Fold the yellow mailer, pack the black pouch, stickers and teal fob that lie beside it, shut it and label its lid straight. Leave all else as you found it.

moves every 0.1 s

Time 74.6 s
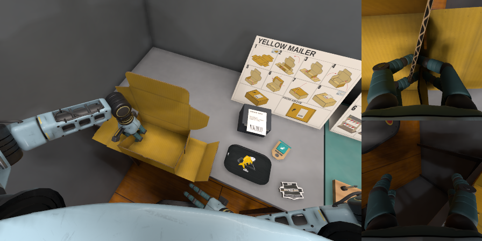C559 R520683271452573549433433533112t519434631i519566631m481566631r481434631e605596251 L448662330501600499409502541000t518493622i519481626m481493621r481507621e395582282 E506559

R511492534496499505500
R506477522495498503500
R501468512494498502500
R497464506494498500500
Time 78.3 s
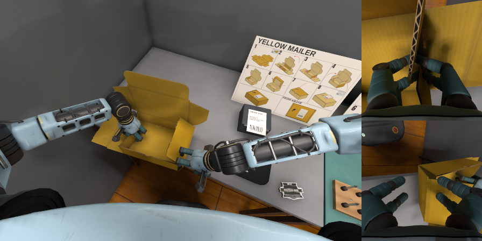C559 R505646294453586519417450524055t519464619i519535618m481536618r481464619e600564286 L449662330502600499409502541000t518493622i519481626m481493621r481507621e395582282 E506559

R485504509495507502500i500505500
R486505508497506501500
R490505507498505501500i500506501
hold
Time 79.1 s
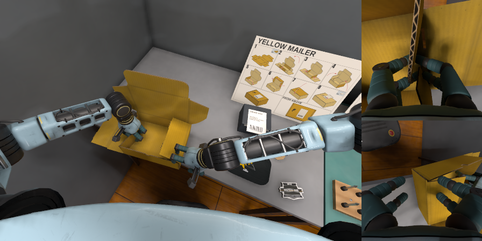C559 R501647296453586518419449531056t519464619i519536618m481537619r481464619e596567288 L449662331502600499409502541000t518493622i519481626m481493621r481507621e395582282 E506559

R499500502498500500500
R500497500490498501500
R501493500484496503500m500503500e495471511
R502493506487495503500e496469511
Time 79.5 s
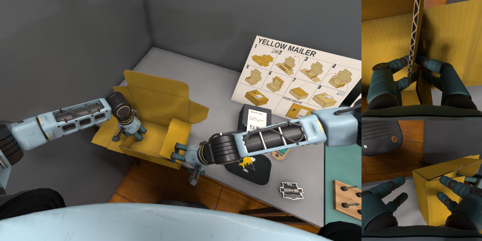C559 R502646295451587509419451533060t519463619i519540620m481539620r481464619e595564289 L449662330502600499409502541000t518493622i519481626m481493621r481507621e395582282 E506559

R503495513495495501500i500499499m500499499
R504500519506495499500i500497499m500498499
R503503520512496498500
R502504515512497498500
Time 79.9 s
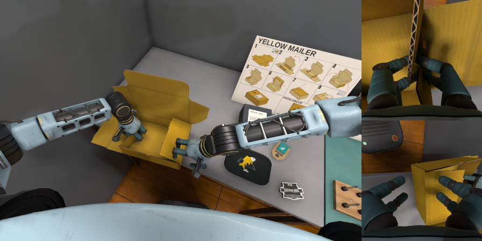C559 R503646299451587508418451528058t519463619i519538619m481537619r481464619e594558291 L449662330502600499409502541000t518493622i519481626m481493621r481507621e395582282 E506559

Rm500499500
hold
hold
hold
hold
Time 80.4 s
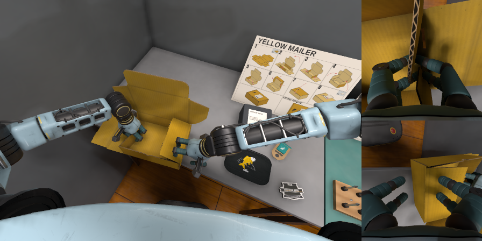C559 R503646302452586514417450523057t519463619i519537619m481537619r481464619e595560290 L449662330502600499409502541000t518493622i519481626m481493621r481507621e395582282 E506559

R498505503500500499500t500508494i500492494m500492494r500508494 L498507498
R496511507499500498500 L498503499
R493515510499500496500i500493494 L498499500
R492517511498500494500t500504496i500495496m500496496r500504496 L499496500
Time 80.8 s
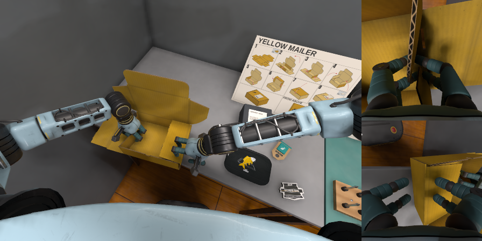C559 R502649303454588513416452524042t519471613i519529613m481529613r481471613e593560291 L448662330501600498409502541000t518492621i519479627m481492622r481507621e395581281 E506559

R491516514497500489500t500503497i500496497m500497497r500503497 L499495500
R491515515496500484500i500501500m500501500r500502497
R493516514495500480500t500503498i500501501m500501501r500502497e450489521
R497519511494500477500t500503499i500502502r500503498
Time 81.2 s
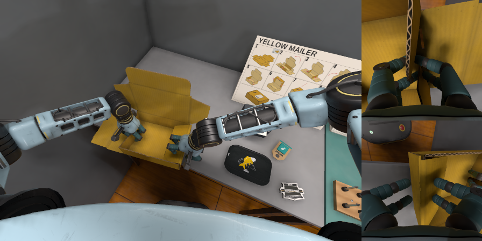C559 R500653307465593510410464525037t519474610i519527611m481528612r481474610e582559296 L448661330501600499409501541000t518492621i519479627m481492622r481508622e395581281 E506559

R500520506494500477500t500504499r500504499
R502519502494500478500t500504500m500501501r500504500
R504517499494500480500t500505500r500505500
R505515497494500481500t500505500r500505500
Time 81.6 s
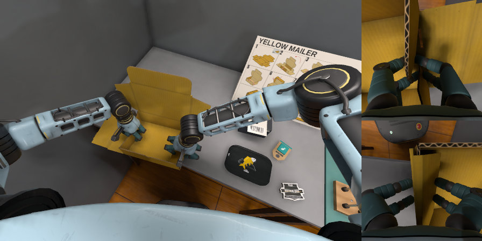C559 R501660309490599503404489527032t519480610i519529613m481529613r481479609e569559299 L449661330501600499409501541000t518492621i519479627m481493622r481508622e395581281 E506559

R505511497496500486500t500505499r500505499
Rt500505500r500505500
R503503498t500501500r500505500
R503502498t500499500r500505500
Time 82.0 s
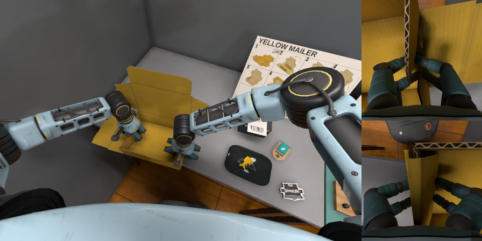C559 R502662308499600500404499527029t519484609i519529613m481529613r481484609e563561300 L449661330501600499409501541000t518492621i519479627m481493622r481508622e395581281 E506559

R503502498t500502498i500496498m500496498r500503498
Rt500508495i500486494m500486494r500509493
R503501498t500512492i500478488m500478488r500515488
Rt500511492i500478487m500478487r500516487
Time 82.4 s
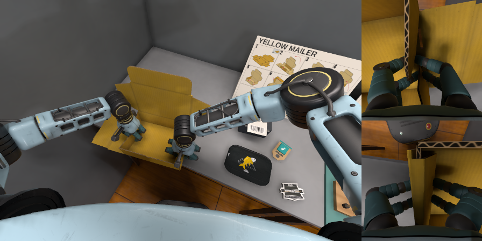C559 R502662308500600500404500527018t519488606i519523611m481522611r481488607e563561299 L449661330501600499409501541000t518492621i519479627m481493622r481508622e395581281 E506559

R503500499i500481489m500481489
R502500499t500507495i500485492m500486492r500512490
R501500499500500500500t500510496i500491492m500491492r500514493
Rt500510496m500492493
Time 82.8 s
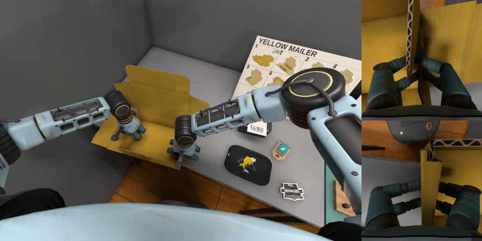C559 R503663308500600500404500527003t519495604i519514607m481514607r481495604e564561300 L448661330501600499409501541000t518492621i519479627m481493622r481508622e395581281 E506559

hold
Rm500490492
hold
Ri500489491
Rt500506496i500490493m500491493r500509494 Lt500488490i500516495m500506497r500493497
Rt500504498i500494496m500494496r500507497 L502497499t500496497i500506499m500502499r500498499
Rt500503498i500496497m500497497r500505498 L502492499t500501501i500500503m500499500r500501500
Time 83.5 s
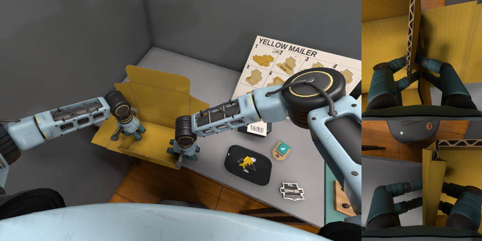C559 R503663308500600500404500527004t519497606i519517607m481517607r481497605e564561300 L448660330501600499409501541000t518493622i519479628m481492622r481509622e395581281 E506559

R499503500t500502499i500498498m500498498r500503499 L502485499t500502502i500498504m500496500r500503500
R499506499i500498499m500499499 L501478499t500503503i500496504m500494500r500505499
R500509499t500501499i500498499r500502499 L501470499t500540513i500473504m500475493r500523492
R501510499i500499499m500499499 L501464499t500559511i500462502m500460507r500539506
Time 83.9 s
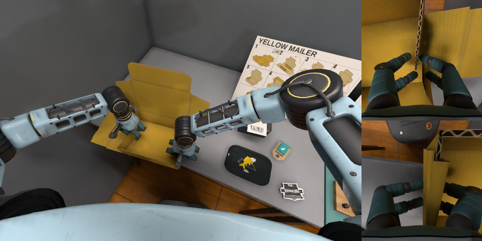C559 R503664308500600500404499527005t519497605i519518608m481518607r481497604e563562300 L449654330500600499409501541033t518514633i519465634m481479620r481521620e394579281 E506559

R501512499r500501501 L501461500t500551507i500465500m500450510r500550510e492484503
R500514499i500499500m500499500r500500501 L500460500t500536497i500478497m500464510r500537510
R500513499t500500501i500499500m500500501 L500462500t500518496i500489497r500520504
R500511499 L500465499t500512496m500491500r500509500
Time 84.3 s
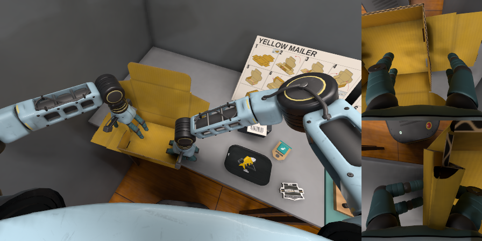C559 R503666308499600500404499527006t519497605i519519607m481519608r481496605e563563299 L448642330500600499409501541108t518561633i519437632m481437632r481563631e391574282 E506559

R501510499 L501476499i500497499
Rt500499502i500499499m500499499 Li500498499
hold
Lt500501500
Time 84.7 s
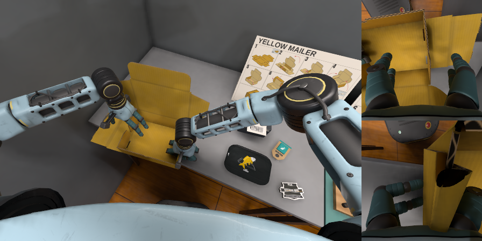C559 R503666309499600501404498527007t519496607i519519607m481519608r481496605e563564300 L448637330500600499409501541112t518565631i519435631m481434631r481567631e390572283 E506559

R501509499 L500499500
Rm500499499
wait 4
L500500501
L499501501
hold
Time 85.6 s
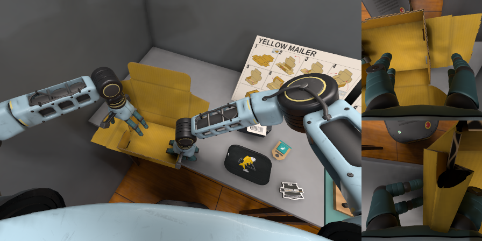C559 R503666309498600501404498527007t519496607i519519607m481519607r481496605e563564300 L448637330500600499409501541112t518566632i519434631m481434631r481567631e390572283 E506559

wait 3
R501511499
R501513499
R501515499
R501516499
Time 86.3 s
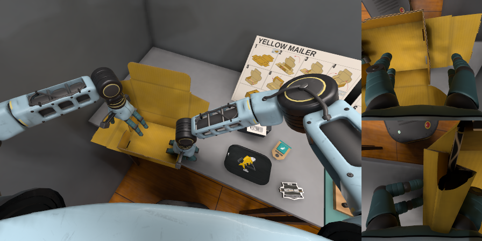C559 R502667309498600501404497527007t519496607i519519607m481519607r481496605e563564300 L448637331500600499409501541112t518566632i519434631m481434631r481567631e390572283 E506559

R501516499 L500500501
hold
R500515499
hold
